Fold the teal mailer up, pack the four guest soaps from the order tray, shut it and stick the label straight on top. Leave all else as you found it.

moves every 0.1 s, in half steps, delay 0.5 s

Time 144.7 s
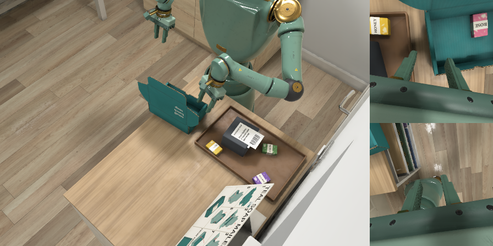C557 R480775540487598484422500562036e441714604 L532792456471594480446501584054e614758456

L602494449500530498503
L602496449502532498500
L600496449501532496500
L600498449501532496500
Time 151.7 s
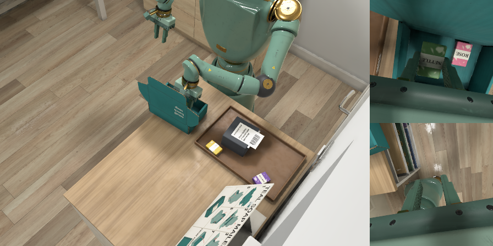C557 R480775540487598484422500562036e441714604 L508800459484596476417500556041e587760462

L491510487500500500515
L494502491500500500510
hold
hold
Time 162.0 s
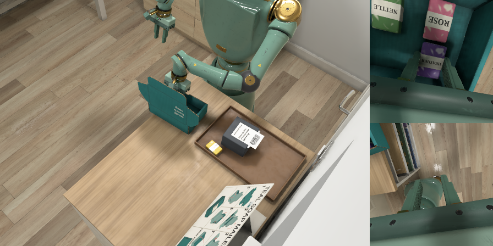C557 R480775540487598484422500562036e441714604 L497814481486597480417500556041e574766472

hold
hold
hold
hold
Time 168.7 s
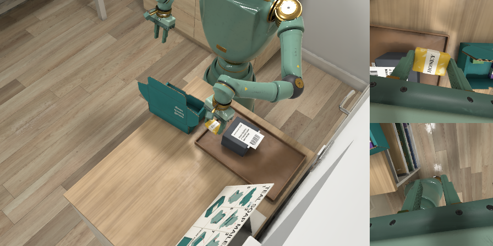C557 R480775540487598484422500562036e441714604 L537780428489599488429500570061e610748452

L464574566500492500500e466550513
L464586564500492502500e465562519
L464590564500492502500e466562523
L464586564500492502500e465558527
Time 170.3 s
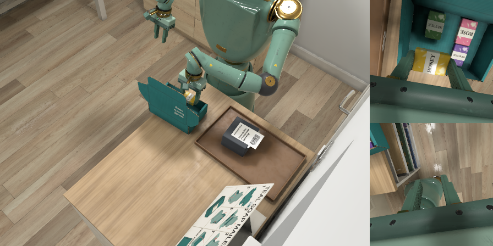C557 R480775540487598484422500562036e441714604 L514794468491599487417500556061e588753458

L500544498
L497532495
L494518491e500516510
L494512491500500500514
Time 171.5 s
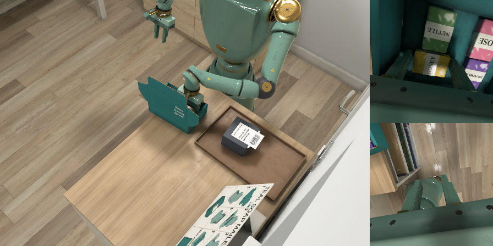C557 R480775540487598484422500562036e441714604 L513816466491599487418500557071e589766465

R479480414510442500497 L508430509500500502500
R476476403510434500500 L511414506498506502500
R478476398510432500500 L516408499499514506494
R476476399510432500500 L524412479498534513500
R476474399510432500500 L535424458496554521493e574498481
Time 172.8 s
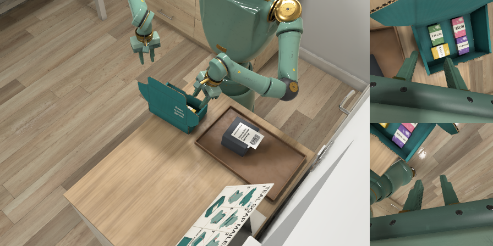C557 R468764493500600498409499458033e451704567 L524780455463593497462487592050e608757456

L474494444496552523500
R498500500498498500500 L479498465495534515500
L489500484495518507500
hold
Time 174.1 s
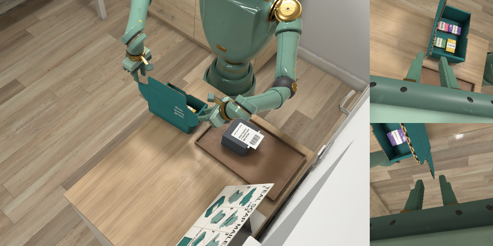C557 R463763472499600505439503421030e473708541 L526768430444574537553497585030e605755455

R500514502 L493508507500498500500
R500526502500498500500 L484518511500496500500
R499536504500496500500 L479526516
R499542504 L477532517500498500500
R499542504 L477532517
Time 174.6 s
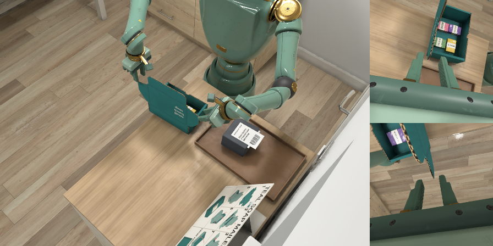C557 R463763472499600505439503421030e473708542 L526768430444574537552497585030e605755455

R501536504 L480526514
R500526502500500500470 L484518511500500500470
R500514502 L491510506
hold
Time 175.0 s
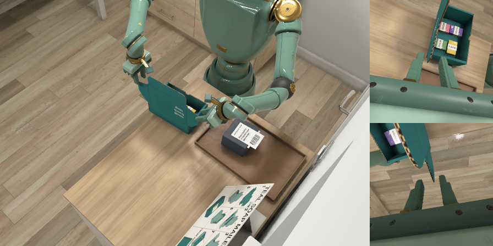C557 R463768472499600505440503420030e471710542 L523771432444574536551497586030e604758456

hold
hold
R502498502500502500500 L502500502498496500500
R503498504498506502500 L503500504498492500500
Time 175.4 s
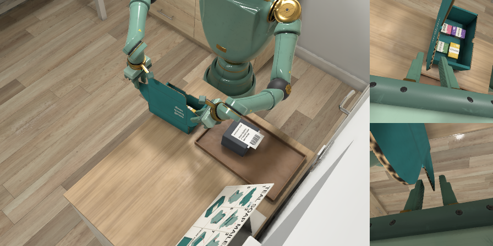C557 R462776473499600505440503420030e470714542 L518777435444574536551497586028e602761458

R508500511496522503500 L506500509495478503500
R516500517495538503500 L509502515493464505500e547544521
R521500522491552506500 L511502522491452508500e557554531
R525502524491560504500 L511504524489444508500e556554536
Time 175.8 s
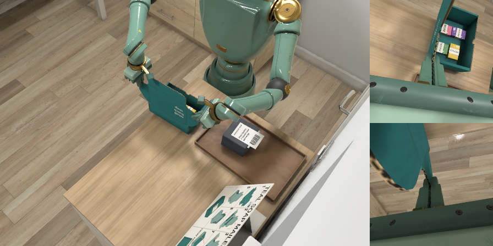C557 R462777473499600504440503420002e470714542 L518778435444574536551496586002e601761459

R527502521490562502500 L509504527490442510500e549552541
R526504519488562502500 L507506527492442510500e535548542
R526504517488564500500 L504506528494442511500e520548547
R527504515487564498500 L504506528494442511500e502550551
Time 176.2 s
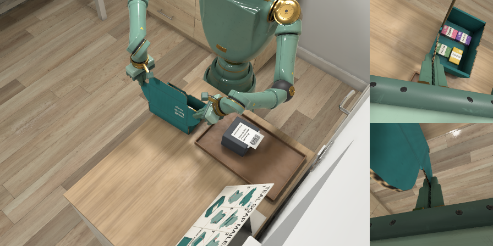C557 R465777475497600501426498433002e466713546 L519778437436574521533501594002e607767461

R527504511487562498500 L501506526495442513500
R526506507487562496500 L498506523496442513500
R525504503491562494500 L496506519500442512500
R524502499492562491500 L495504515502442512500
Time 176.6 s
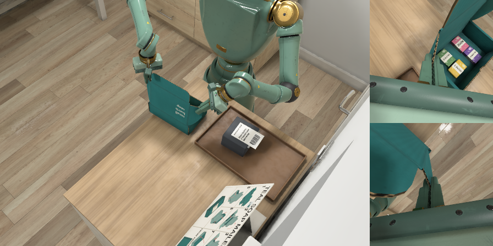C557 R470778479492599493404491472002e460712552 L521778442428569487490508599002e618778469

R522500496492562489500 L493504514504442511500
R521500494492560489500 L493504514504444511500
R518506500487548495500 L499510515496454513500
R518510507478534504500 L505514517487468517500
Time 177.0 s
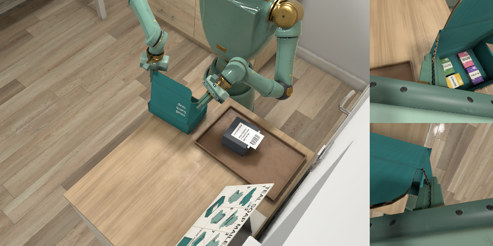C557 R476779481489599487402492518002e457713555 L521779448434561456449507586002e615788480

R518520517472520514500 L514522520476482521500
R515526524467508521500 L518526521468492525500e585506495
R513530524466502523500 L518530521464496524500e588500491
R511530522466500525500 L518530519464496524500e573496498
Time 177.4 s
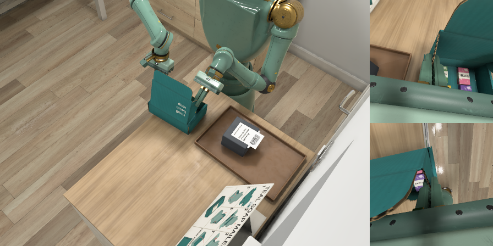C557 R481780480489598484418500557002e457716554 L519780451452557434419500559002e600795494

R508532521469496527500 L515532515464498522500
R512530518473492526500e527458470 L515530513467498521500
R513526514480492520500e560402445 L512526510475496515500
R502514512489494515500e576392444 L507516507484498509500
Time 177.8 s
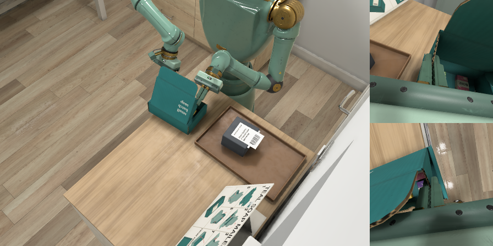C557 R484785483475590464424505565002e455718558 L521784455451535420414495551002e610798498

R496506509e556430466 L503508504
R495502507498500502500e524472487 L500506502
R497498505e502496500
L502502498500496500500
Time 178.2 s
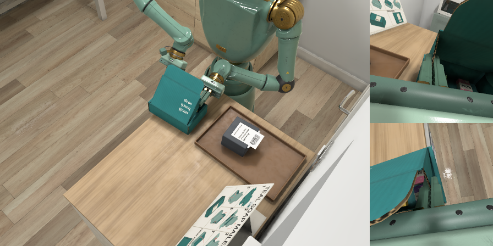C557 R486792486462573444420504560002e456717556 L523790459447506415415493552002e623797497

L502502498
hold
R500498500500500500500
hold
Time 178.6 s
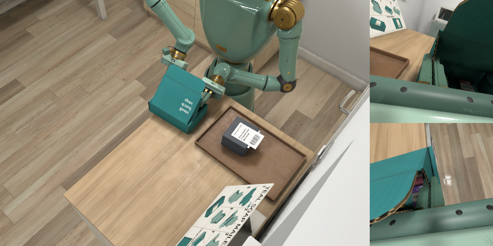C557 R486793487459569441419502558002e467702548 L524791460447500415415493553002e625796498

hold
hold
R500498502500500500514
R500500502500500500511
hold
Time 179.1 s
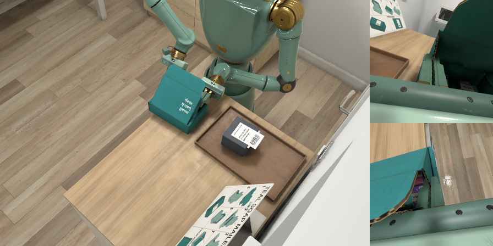C557 R486793487459569441419502558002e467703548 L524791460447500415415493553002e624797498

R503494505
R507484513
R511468524
R513452536502496500500
R500436539511484502500e484436554
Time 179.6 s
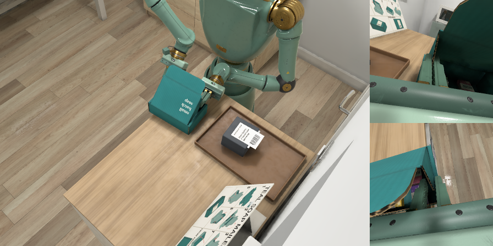C557 R486793488459569441419502558013e467703548 L524791459448500415415493552002e624797498

R478428535519470504509e474422585
R474426513528454507500e474428595
R482428483535442509514e476452582
R500436459536436509500e483482548
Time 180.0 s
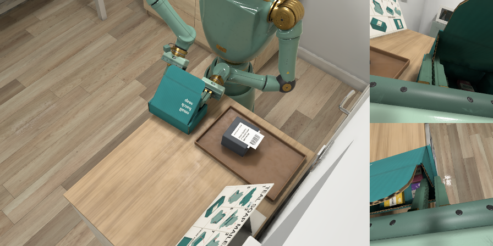C557 R487790490459569441419502558013e467700549 L524791459448500415415493552002e624797498

R514450450538432509507e504488509
R535468450538430509500e525492471
R553480447538430509508e534504444
R562494445538430509500
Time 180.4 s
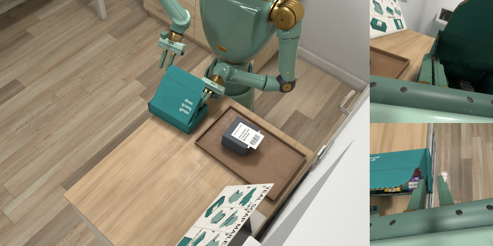C557 R485776497469576443409493540022e463685565 L524791459448500415415493552002e624797498

R562504445538432509500
R569504445536432509500
R575506448536434509500
R565506456530446506500
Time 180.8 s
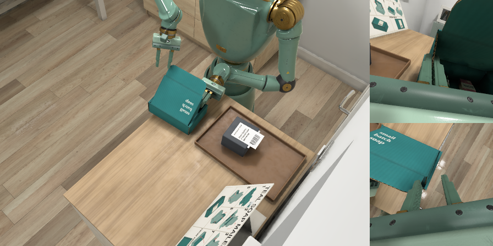C557 R487765488487589456402481490037e463682568 L525791458449500414414492550003e624797498

R547504468519462504500
R524502485509480502500
R509500496
hold
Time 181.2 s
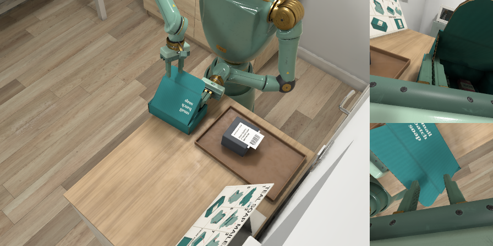C557 R500764477497598480421485440046e474687551 L524792459448500414414494551002e624797498

hold
R501508504
R506518511500498500500
R512534518500496502500
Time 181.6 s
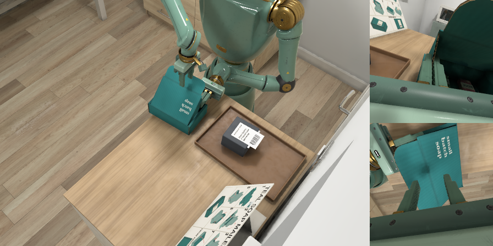C557 R510766470497600496443495418046e488693538 L524792459448500414415494552002e624797498

R515544522498496502500
R512546518493498504500
R506544511489498506500
R500538502484500511500
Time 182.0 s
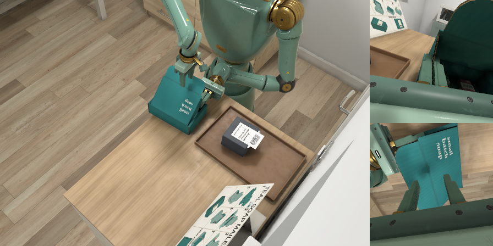C557 R511766470497600496443495418046e488693538 L524792459448500414415493551002e624797498

R497532496480500514500
R495524493480500514500
R492522489482500512500
R491518487487500509500
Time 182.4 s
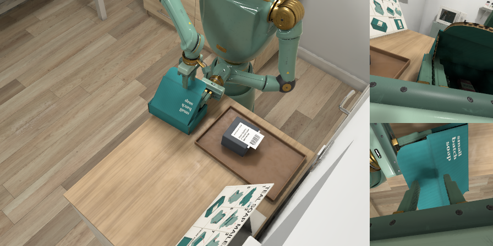C557 R513774474496600493445492417046e486695538 L524792459448499414415494552002e624797498

R492516489
R492514491500500502500
R493510493502500500500 L500498502500500500514
R495506497 L500498502502500500512
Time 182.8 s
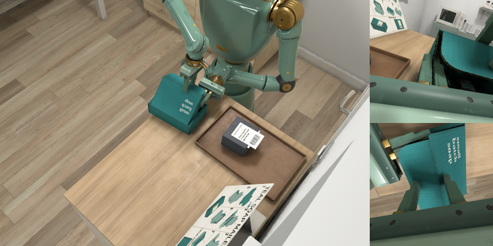C557 R513780473487597481446477419046e486694539 L524792459448499414415494551002e624797498

R502504502 L501496504
R505500505 L506498511
R505498505 L515498522
R503498504 L529498533502502500500
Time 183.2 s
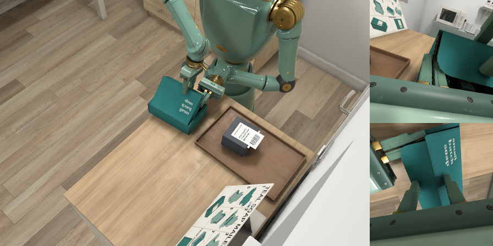C557 R512782471484596476447471420047e487694538 L524792459448500414415494551002e624797498

L543498532507502496494
R500500500 L561494498521504492500e563478489
L567492458534508485494
L545496432545512481500e552462455
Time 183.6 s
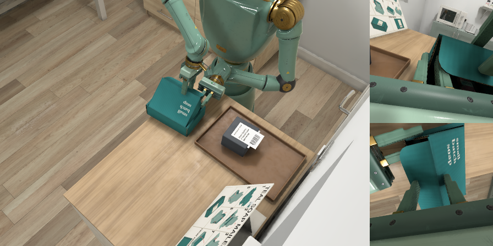C557 R512782472484596477447472420046e487694538 L524791460448500414415493551014e625797499

L515500424551514478500e514470448
L490504420556516476500e479468427
L474510424560516476500e453460409
L460514424564516473500e432454404
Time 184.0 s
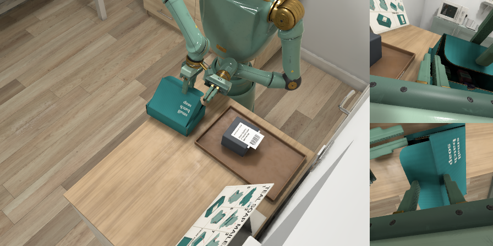C557 R512782472484596477447472420046e487694538 L533791464447508416415492552006e634796500

L447518427570518472500
L434520434572520471500
L422522455568518474500
L414524470560516476500
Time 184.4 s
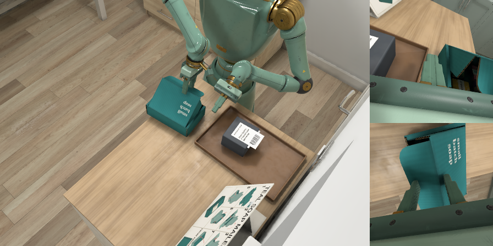C557 R512782472484596477447472420046e487694538 L538791449443544430419486557000e639788488

L407530496553514479500
L403536524547512480500
L411538546538510484500
L429536561526508489500
